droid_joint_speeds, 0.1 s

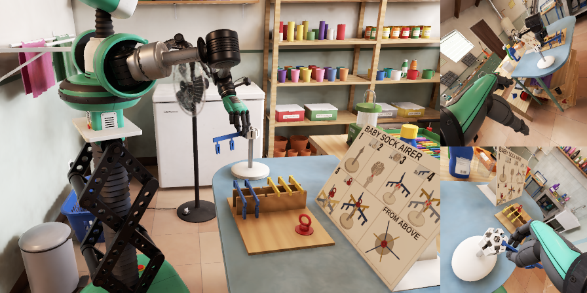R joints 109 44 -123 114 79 -105 161, 402 -264 179, 1 -8 -100, -6 -99 8, 13, tips 14 32 124, 24 60 125, 6 60 125, -10 42 57, -22 41 52. L joints 55 60 -39 94 111 -73 -46, 495 222 306, 8 -25 -97, -33 91 -26, 96, tips 15 12 123, 21 -106 124, 4 -106 125, -13 -107 122, -28 -104 102. Torso joints 367. Base. Camera -299 -1296 585, 48 81 -35, 86 -51 -1

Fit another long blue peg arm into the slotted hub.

[0.03, 0.01, 0.02, 0.01, 0.02, -0.03, -0.02, 0.82, 0.000, 0.000, 0.000, 0.000, 0.000, 0.000, 0.000, 0.000, 0.000, 0.000, 0.000, 0.000, 0.001, -0.007, 0.014, 0.00, 0.00, 0.00, 0.00, 0.00, 0.00, 0.00, 0.00, 0.000, 0.000, 0.000, 0.000, 0.000, 0.000, 0.000, 0.000, 0.000, 0.000, 0.000, 0.000, 0.000, 0.000, 0.000, 0.000, 0.000, 0.000, 0.00]
